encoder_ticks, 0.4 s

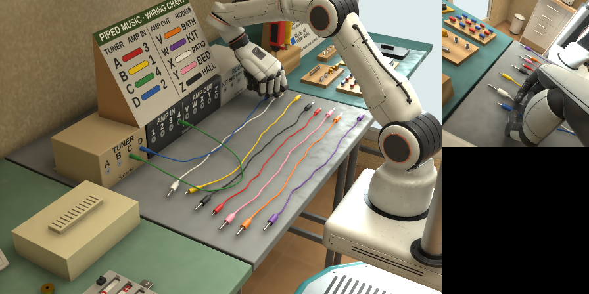R joints 16 42 69 -61 125 125, 577 -256 17, 5 -18 -98, -100 -1 -5, 7, tips 24 46 155, 25 88 157, 9 61 105, -14 57 94, -30 55 85. Torso joints 317. Base. Camera -146 1181 800, 45 -73 -52, -85 -53 0
2235,2522,2831,1349,3465,3465,7,24,46,155,25,88,157,9,61,105,-14,57,94,-30,55,85,317,0,0,2048

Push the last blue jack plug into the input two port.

2238,2522,2867,1379,3390,3491,7,24,46,155,25,87,157,9,62,105,-14,57,94,-30,55,84,317,0,0,2048
